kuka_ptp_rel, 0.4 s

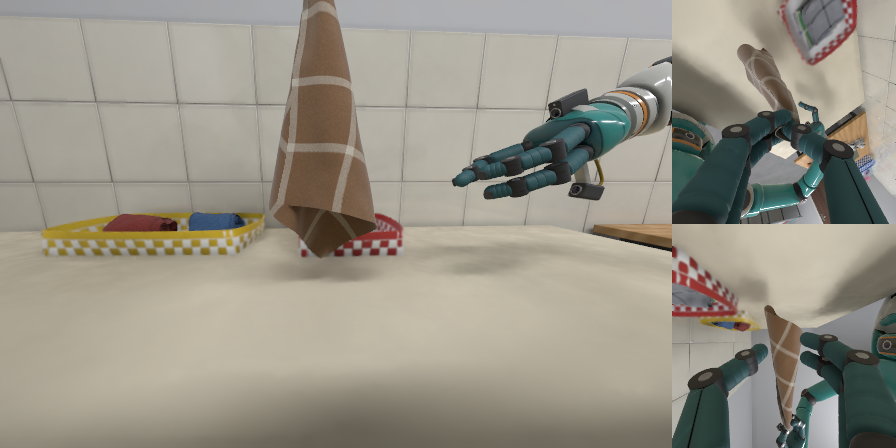R joints 56 95 -30 111 156 -56 -172, 448 -189 926, 0 91 -42, -100 -1 -2, 34, tips 0 -26 146, 12 25 146, -12 25 147. L joints 150 65 -76 100 -52 80 34, 441 17 1136, 10 -43 -90, 74 -57 36, 0, tips 0 5 145, 12 0 147, -12 -4 148. Torso joints 355. Base. Head -3 12. Camera 184 -5 930, 98 -5 -21, -5 -100 0

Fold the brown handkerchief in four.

R: GRIP(34.8)
L: PTP_REL {A1 -1.29, A2 -0.52, A3 2.54, A4 0.66, A5 -2.60, A6 1.62, A7 -12.87}
